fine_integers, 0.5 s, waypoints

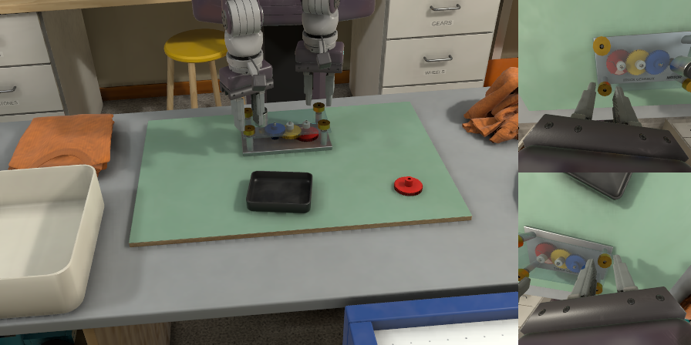R 438 -70 853, -1 -1 -100, 51 -86 0, 32. L 351 77 852, 0 0 -100, -14 -99 0, 32. Base. Camera 1485 22 1493, -80 -6 -59, -4 100 -5
43769,-7039,85268,30276,8271,-185,3195,35057,7692,85248,-31319,2170,67,3207,0,0,0

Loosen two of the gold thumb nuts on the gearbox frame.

43783,-7103,84105,30340,8282,-111,3195,34906,7633,84064,-31397,2245,27,3207,-14,12,1
